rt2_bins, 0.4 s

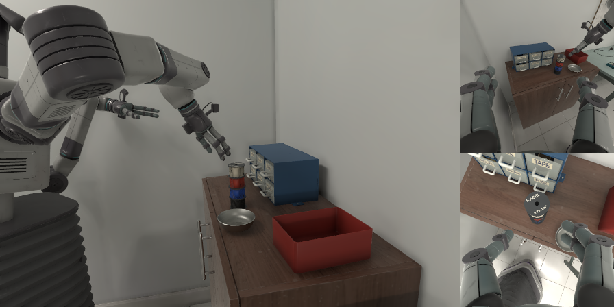R 470 -462 209, 47 -18 -87, -36 -93 0, 77, tips 0 -48 145, 12 46 147, -12 47 146. L 548 -36 318, 35 -90 -27, -93 -36 -1, 126, tips 0 75 145, 12 -74 147, -12 -74 147. Camera -167 -975 376, 79 57 -21, 57 -82 -5

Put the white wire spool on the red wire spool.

0 110 135 134 128 128 128 98 128 128 128 128 128 128 128 128 128 128 128 128 128 128 128 0 128 128 128 128 128 128 128 128 128
